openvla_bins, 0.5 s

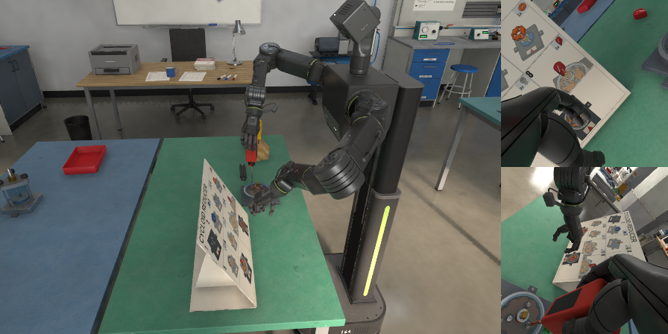R 11 -81 1336, -5 85 52, -17 51 -85, 36, tips 13 9 105, 19 58 105, 3 58 105, -10 57 102, -23 54 92. L 44 163 1220, 0 86 52, 99 5 -9, 42, tips 12 -12 104, 20 -67 105, 5 -67 105, -8 -34 55, -18 -33 50. Base. Camera 854, 0 -86 -51

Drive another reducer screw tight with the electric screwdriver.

128 133 131 128 128 128 66 128 128 128 128 128 128 128 128 128 128 128 128 128 128 128 128 128 128 128 128 128 134 128 128 128 128 128 128 128 128 128 128 128 128 128 128 128 128 128 128
